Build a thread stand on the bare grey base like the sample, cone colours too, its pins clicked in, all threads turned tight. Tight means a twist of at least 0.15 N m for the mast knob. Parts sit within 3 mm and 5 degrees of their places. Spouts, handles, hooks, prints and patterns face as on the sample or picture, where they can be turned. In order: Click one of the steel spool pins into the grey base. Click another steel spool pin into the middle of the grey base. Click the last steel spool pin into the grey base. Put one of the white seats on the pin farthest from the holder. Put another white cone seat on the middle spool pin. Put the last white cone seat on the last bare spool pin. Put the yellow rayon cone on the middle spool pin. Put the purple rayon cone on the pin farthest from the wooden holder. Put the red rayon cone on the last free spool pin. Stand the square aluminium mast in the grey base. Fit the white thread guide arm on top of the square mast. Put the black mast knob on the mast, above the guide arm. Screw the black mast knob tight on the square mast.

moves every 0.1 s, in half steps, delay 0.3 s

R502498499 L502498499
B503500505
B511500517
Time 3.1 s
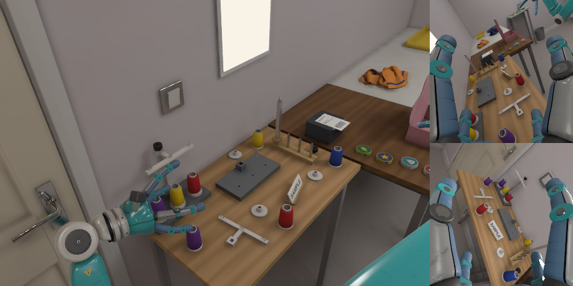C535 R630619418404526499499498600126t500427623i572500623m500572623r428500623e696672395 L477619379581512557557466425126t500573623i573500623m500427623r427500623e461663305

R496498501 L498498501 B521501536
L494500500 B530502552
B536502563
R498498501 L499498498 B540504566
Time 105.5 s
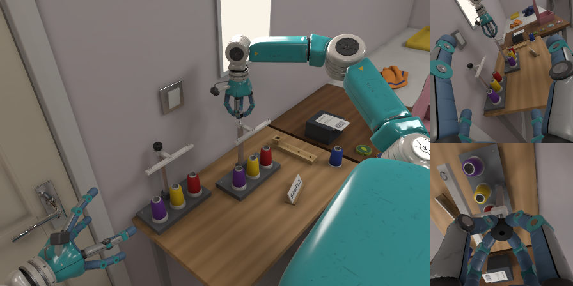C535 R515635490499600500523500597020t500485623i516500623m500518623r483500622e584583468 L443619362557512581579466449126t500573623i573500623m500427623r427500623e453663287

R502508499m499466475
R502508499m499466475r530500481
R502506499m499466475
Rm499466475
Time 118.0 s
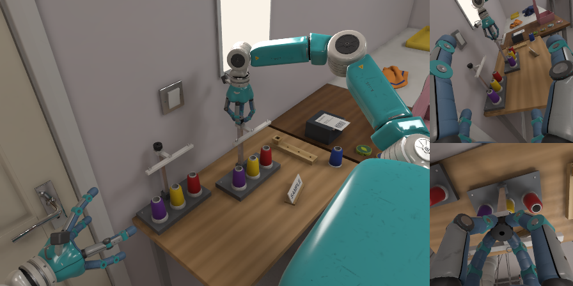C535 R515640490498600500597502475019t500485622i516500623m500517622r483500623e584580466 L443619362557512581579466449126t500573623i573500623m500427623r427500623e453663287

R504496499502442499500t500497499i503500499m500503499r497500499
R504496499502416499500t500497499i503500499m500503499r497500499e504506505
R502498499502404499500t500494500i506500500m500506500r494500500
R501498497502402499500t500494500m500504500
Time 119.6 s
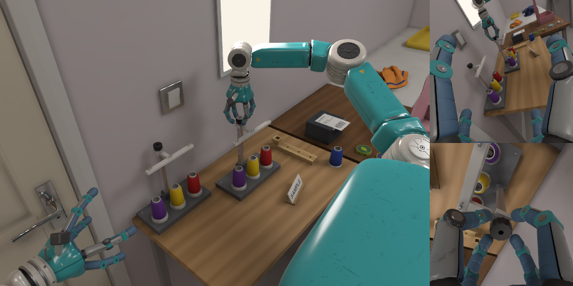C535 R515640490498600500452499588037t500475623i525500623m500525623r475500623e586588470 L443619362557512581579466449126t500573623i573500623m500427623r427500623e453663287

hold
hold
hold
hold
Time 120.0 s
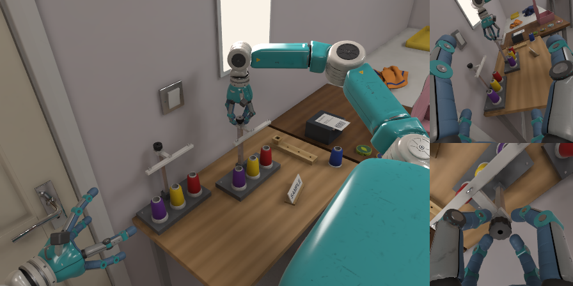C535 R515640490498600500425498566037t500475623i525500623m500525623r475500623e586589471 L443619362557512581579466449126t500573623i573500623m500427623r427500623e453663287

R502498499
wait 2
R502498499500502500500t500504501i495500500m500496501r505500500
R502498499500504500500
R502498499500506500500t500504500i495500500m500496500r505500500
R501496497500510500500t500506500i494500500m500494500r505500500
R501496497500524500500t500506500i495500500m500494500r505500500
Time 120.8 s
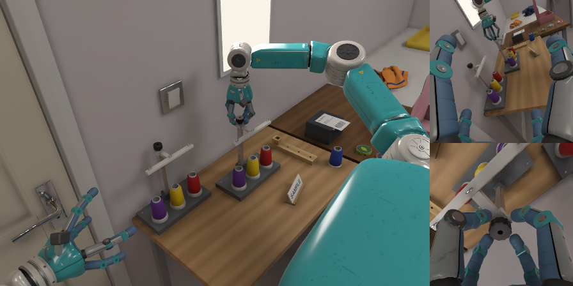C535 R515640490498600500426498567034t500476623i523500623m500524623r477500623e586589471 L443619362557512581579466449126t500573623i573500623m500427623r427500623e453663287

R501496497498544501500i495500500r505500500
R502498499499572503500t500502499i498500499m500498499r502500499e500488496
R502498499499596503500t500514492i480500489m500480489r520500489
R502498499498608501500t500526483i465500474m500465474r535500474
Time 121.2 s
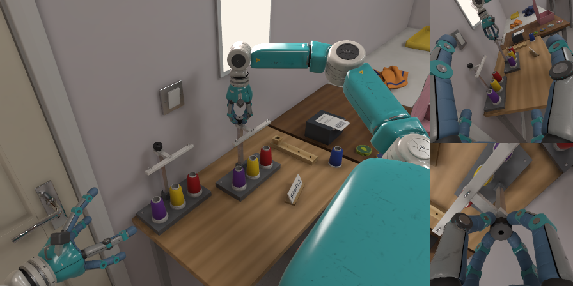C535 R515640490498600500435499576024t500481624i519500624m500519624r481500624e586588471 L443619362557512581579466449126t500573623i573500623m500427623r427500623e453663287

R502498499498610501500t500533474i457500459m500458460r542500460
R502496499499610503500t500532475i458500461m500459462r541500462e500486494
R502494499499610503500t500531476i459500462r541500463
R502494499499610503500
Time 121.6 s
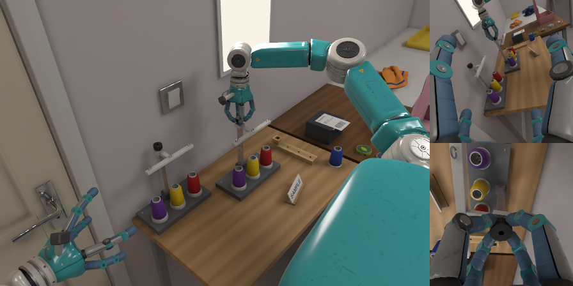C535 R515640490498600500500500600020t500483623i517500623m500517623r483500622e586586470 L443619362557512581579466449126t500573623i573500623m500427623r427500623e453663287

R501494497499610503500
R501494497499610503500e496484491
R502494499499610503500
R502494499497610503500
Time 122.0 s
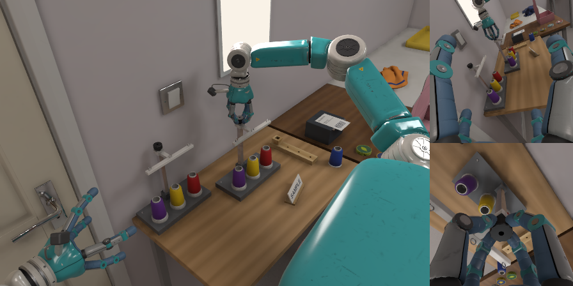C535 R515640490498600500573501569019t500484622i516500622m500516622r483500622e585584469 L443619362557512581579466449126t500573623i573500623m500427623r427500623e453663287

R502494499497604503500
R501494497498566501500
R501494497500524500500
hold
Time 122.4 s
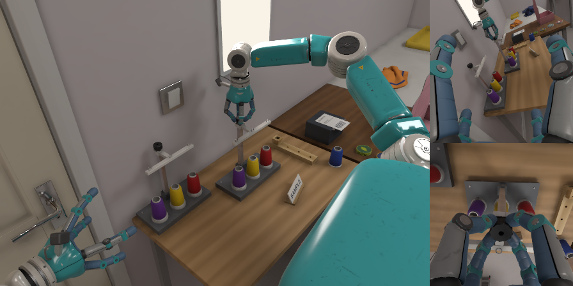C535 R515640490497600500600503495019t500484622i516500622m500516622r483500622e585581467 L443619362557512581579466449126t500573623i573500623m500427623r427500623e453663287

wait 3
R501492497
hold
hold
R501492497500498500500t500517490i475500485m500475485r525500485e499494496
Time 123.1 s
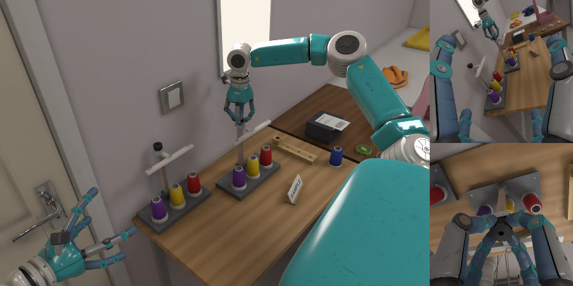C535 R515640490498600500597502475019t500484622i516500622m500516622r483500622e584581466 L443619362557512581579466449126t500573623i573500623m500427623r427500623e453663287

R501492497500494500500t500499500i499500500m500499500r501500500e499494496
R501492497501484502500t500498500i501500500m500501500r499500500
R501492497501470502500t500498500i502500500m500502500r498500500
R504496499502442499500t500497499i503500499m500503499r497500499
R504498499501416497500t500495500i505500500m500505500r495500500
R502498499501404497500t500494500i506500500m500506500r495500500
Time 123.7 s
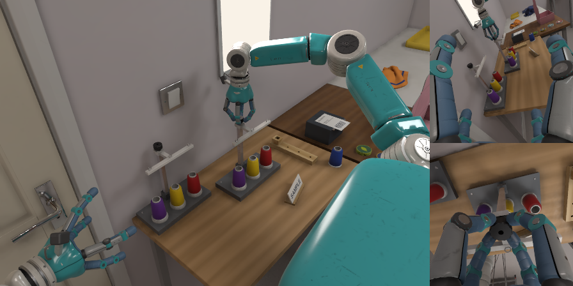C535 R515640490498600500598502481024t500481623i518500623m500518623r482500623e584580466 L443619362557512581579466449126t500573623i573500623m500427623r427500623e453663287

R502498499502402499500t500497500e502508506
R502498499502402499500t500499500i502500500
R501498497502402499500
R502498499501402497500
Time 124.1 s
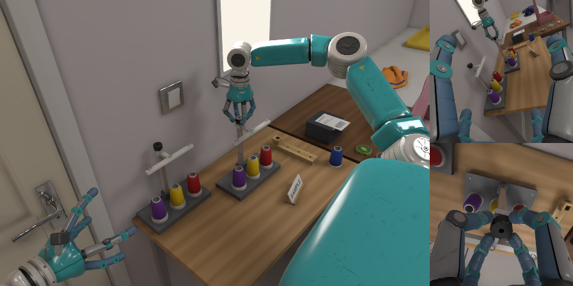C535 R515640490498600500594502535032t500476623i523500623m500522623r478500623e585582468 L443619362557512581579466449126t500573623i573500623m500427623r427500623e453663287

R502498499501402497500
R501498497502402499500
R502498499502402499500e503506503
R502496499502402499500
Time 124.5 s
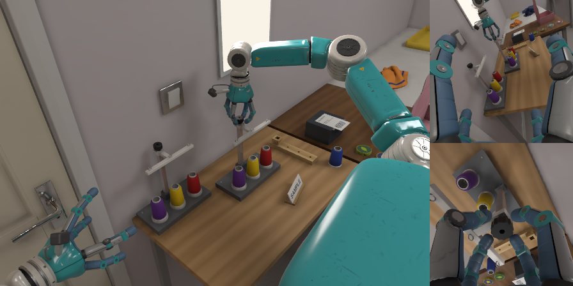C535 R515640490498600500547501588036t500475623i525500623m500525623r476500623e585585469 L443619362557512581579466449126t500573623i573500623m500427623r427500623e453663287

R501496497502402499500
R501498497502402499500
R502498499502408499500
R502496499502442499500
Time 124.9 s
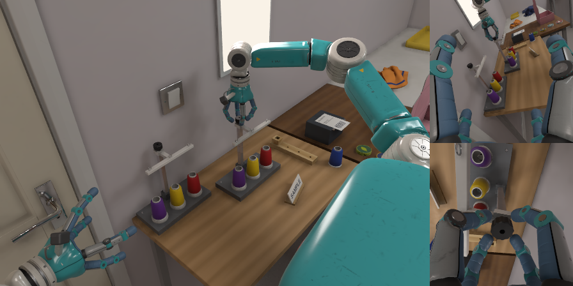C535 R515640490498600500476499597036t500475623i525500623m500525623r476500623e586586470 L443619362557512581579466449126t500573623i573500623m500427623r427500623e453663287

hold
R502496499500496500500
hold
hold
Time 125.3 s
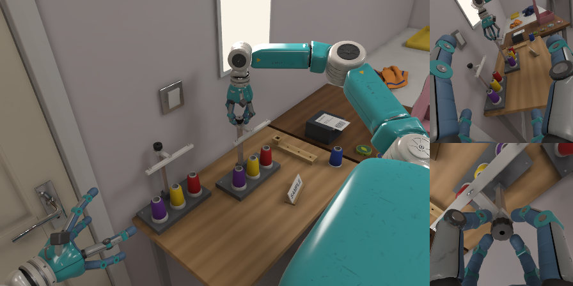C535 R515640490498600500425498566036t500475623i525500623m500525623r476500623e586589471 L443619362557512581579466449126t500573623i573500623m500427623r427500623e453663287

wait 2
R501498497
R502500499
hold
R502498499
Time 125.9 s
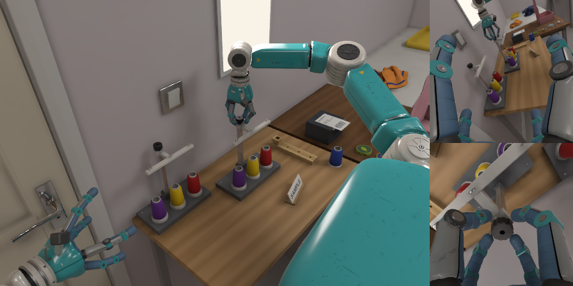C535 R515640490498600500424498565036t500475623i525500623m500525623r476500623e586589471 L443619362557512581579466449126t500573623i573500623m500427623r427500623e453663287

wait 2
R502496499500502500500t500504500i495500500m500496500r504500500
R502496499500504500500
R502498499500506500500i495500500m500496500r504500500
R501498497500510500500t500504500i495500500m500496500r505500500
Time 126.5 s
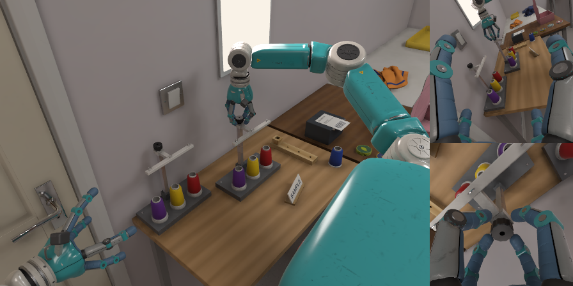C535 R515640490498600500424498565036t500475623i525500623m500525623r476500623e586589471 L443619362557512581579466449126t500573623i573500623m500427623r427500623e453663287

R501498497500524500500t500504500i495500500m500496500r505500500e499492496
R502496499500544500500i495500500m500496500
R502496499498574501500t500504501i499500500m500501500r499500500
R500496500499598503500t500506497i489500494m500490495r511500495
